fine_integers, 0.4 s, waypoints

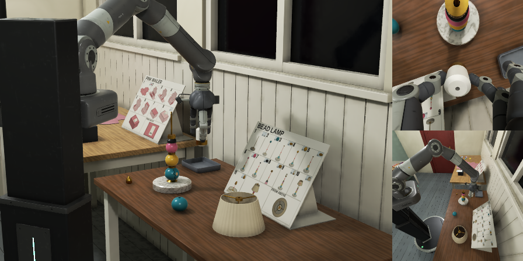R 695 -138 213, -1 0 -100, 89 45 -1, 38, tips 0 -32 175, 30 94 177, 0 29 177, -30 95 177. Base. Camera -1378 -1000 749, 90 38 -23, 39 -92 0
69540,-13823,21272,-16387,-26675,143,3819,0,-3211,17531,3035,9448,17654,0,2938,17711,-3034,9468,17654,0,0,0

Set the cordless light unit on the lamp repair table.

71164,-16585,10046,-17063,-26369,6,2341,0,-2296,17296,3034,9503,17616,0,1621,17357,-3034,9455,17663,0,-1,0
